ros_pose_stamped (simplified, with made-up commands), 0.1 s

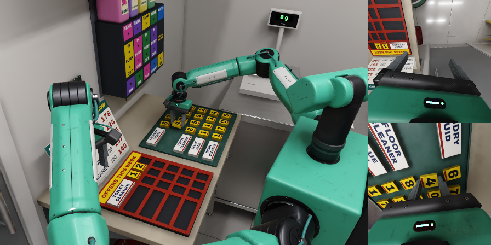R 670 -306 943, 0 0 -100, 99 14 0, 43. L 520 359 1211, 0 0 -100, 0 100 0, 110. Camera 65 701 1730, 41 -72 -56, -85 -52 5
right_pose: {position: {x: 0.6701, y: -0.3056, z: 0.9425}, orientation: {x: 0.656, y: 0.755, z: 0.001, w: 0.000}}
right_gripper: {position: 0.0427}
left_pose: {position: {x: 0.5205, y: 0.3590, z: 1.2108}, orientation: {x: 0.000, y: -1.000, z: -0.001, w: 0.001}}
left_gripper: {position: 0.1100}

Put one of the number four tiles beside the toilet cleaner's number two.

right_pose: {position: {x: 0.6658, y: -0.2724, z: 0.9596}, orientation: {x: 0.652, y: 0.758, z: 0.000, w: 0.000}}
right_gripper: {position: 0.0328}
left_pose: {position: {x: 0.5198, y: 0.3588, z: 1.2111}, orientation: {x: 0.000, y: -1.000, z: 0.000, w: 0.001}}
